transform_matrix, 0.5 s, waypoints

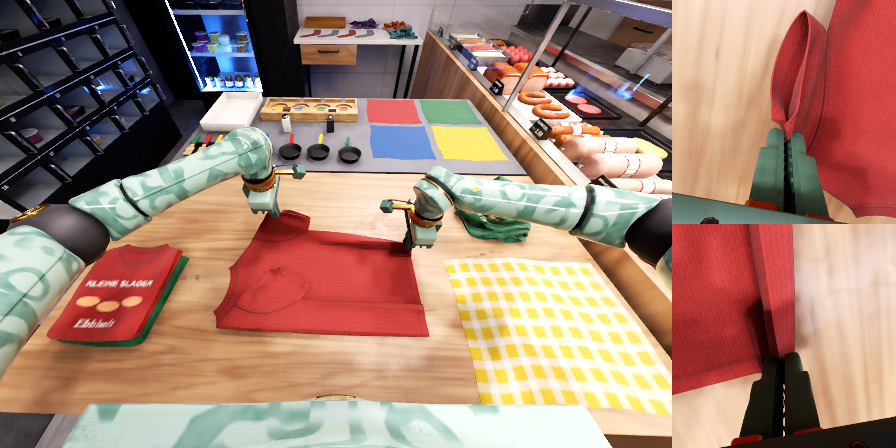R 484 -193 846, 9 1 -100, 100 -2 9, 4. L 545 165 900, 13 0 -99, -99 1 -13, 3. Base. Head 0 52. Camera 148 0 1351, 62 0 -78, 0 -100 0
right matrix: 0.023 0.996 0.086 0.484 1.000 -0.024 0.009 -0.193 0.011 0.086 -0.996 0.846; gripper: 0.004
left matrix: -0.008 -0.992 0.128 0.545 -1.000 0.007 -0.005 0.165 0.004 -0.128 -0.992 0.900; gripper: 0.003
base: 0.000 0.000 0.000
head: 0.002 0.901

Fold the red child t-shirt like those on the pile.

right matrix: 0.023 0.989 0.147 0.464 1.000 -0.024 0.002 -0.193 0.006 0.147 -0.989 0.856; gripper: 0.002
left matrix: -0.008 -0.992 0.125 0.495 -1.000 0.008 -0.005 0.164 0.004 -0.125 -0.992 0.930; gripper: 0.002
head: 0.005 0.901
